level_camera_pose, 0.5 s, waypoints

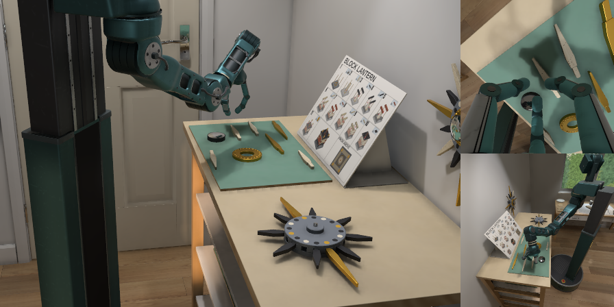R 16 657 1949, 0 100 0, 65 0 -76, 28, tips 0 -23 152, 19 11 152, -19 11 152. Base. Camera 742, 1 39 92, 100 -2 0
R504664737500600500565500424028t500500500i500500500m500500500 B500500500

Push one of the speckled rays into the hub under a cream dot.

R505668737500600500565500424028t500499500 B500500499
